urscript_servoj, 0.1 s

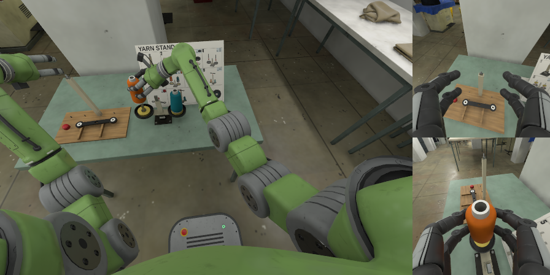R joints -20 39 42 25 77 -90 58, 660 217 216, 13 84 -53, 99 -16 -1, 37, tips 19 -27 146, 18 27 146, -18 29 146, -18 -29 146. L joints 34 7 75 63 53 -106 111, 623 468 348, 83 17 -53, 20 -98 0, 76, tips 19 46 146, 18 -46 146, -18 -46 147, -18 46 147. Torso joints 590. Base. Camera 103 -6 662, 53 -7 -85, -12 -99 0
servoj([-0.3561, 0.6844, 0.7405, 0.4377, 1.3372, -1.5726, 1.0099]) # right
rq_move(179) # right
set_thumb([0.019, -0.027, 0.146]) # right
set_index([0.018, 0.027, 0.146]) # right
set_middle([-0.018, 0.029, 0.146]) # right
set_ring([-0.018, -0.029, 0.146]) # right
servoj([0.5979, 0.1147, 1.3016, 1.0925, 0.9193, -1.8571, 1.9316]) # left
rq_move(101) # left
set_thumb([0.019, 0.046, 0.146]) # left
set_index([0.018, -0.046, 0.146]) # left
set_middle([-0.018, -0.046, 0.147]) # left
set_ring([-0.018, 0.046, 0.147]) # left
set_torso([0.590])
set_base([0.000, 0.000, 0.0000])

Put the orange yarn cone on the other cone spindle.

servoj([-0.3582, 0.6689, 0.7008, 0.4426, 1.3284, -1.5273, 0.9537]) # right
rq_move(210) # right
set_thumb([0.019, -0.015, 0.142]) # right
set_index([0.018, 0.008, 0.140]) # right
set_middle([-0.018, 0.008, 0.140]) # right
set_ring([-0.018, -0.008, 0.139]) # right
set_ring([-0.018, 0.045, 0.147]) # left
set_base([0.000, 0.000, 0.0001])
